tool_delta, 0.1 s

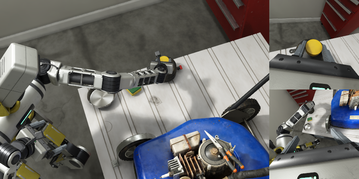R -386 1273 654, 44 64 63, 68 23 -70, 110. L 29 1700 1289, 13 54 83, 99 0 -16, 53. Camera 1823, -6 83 55, 100 7 0

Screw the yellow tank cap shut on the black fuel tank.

R502500501500500500500 L494500504487499509490
